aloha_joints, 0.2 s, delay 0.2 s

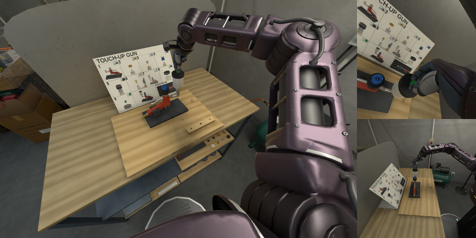R joints 117 40 -111 85 84 -63 49, 613 -183 1108, -1 0 -100, 100 -3 -1, 7, tips 13 30 104, 20 49 105, 5 49 105, -9 36 47, -18 35 42. Torso joints 664. Base. Camera 124 -26 1380, 61 -20 -77, -31 -95 0
[2.047, 0.699, -1.944, 1.478, 1.461, -1.100, 0.858, 0.08, 0.013, 0.030, 0.104, 0.020, 0.049, 0.105, 0.005, 0.049, 0.105, -0.009, 0.036, 0.047, -0.018, 0.035, 0.042, 0.664, 0.000, 0.000, 0.000]

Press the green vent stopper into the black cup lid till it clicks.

[2.046, 0.700, -1.945, 1.481, 1.459, -1.099, 0.860, 0.20, 0.013, 0.024, 0.104, 0.020, 0.055, 0.105, 0.005, 0.054, 0.104, -0.009, 0.036, 0.047, -0.018, 0.035, 0.042, 0.664, 0.000, 0.000, 0.000]
